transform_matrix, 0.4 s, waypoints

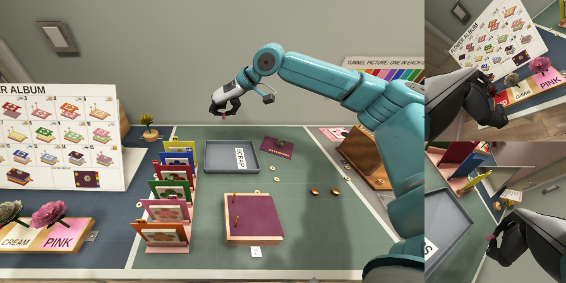R 621 -297 126, 30 -17 -94, 48 88 -1, 1, tips 18 34 106, 19 56 108, 7 44 65. L 499 328 147, 0 0 -100, -98 22 0, 24, tips 16 -19 106, 17 -74 108, 6 -43 74. Base. Head -28 40. Camera 220 -40 403, 68 -36 -64, -47 -88 0
right matrix: -0.828 0.476 0.297 0.621 0.445 0.879 -0.171 -0.297 -0.342 -0.009 -0.939 0.126; gripper: 0.001; thumb: 0.018 0.034 0.106; index: 0.019 0.056 0.108; middle: 0.007 0.044 0.065
left matrix: -0.222 -0.975 0.005 0.499 -0.975 0.222 0.003 0.328 -0.004 -0.004 -1.000 0.147; gripper: 0.024; thumb: 0.016 -0.019 0.106; index: 0.017 -0.074 0.108; middle: 0.006 -0.043 0.074
base: 0.000 0.000 0.000
head: -0.489 0.699

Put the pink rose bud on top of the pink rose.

right matrix: -0.864 0.393 0.314 0.599 0.368 0.919 -0.139 -0.152 -0.344 -0.005 -0.939 0.179; gripper: 0.000; thumb: 0.018 0.037 0.105; index: 0.020 0.052 0.107; middle: 0.007 0.044 0.066
left matrix: -0.222 -0.975 0.005 0.499 -0.975 0.222 0.002 0.328 -0.003 -0.005 -1.000 0.147; thumb: 0.016 -0.019 0.107
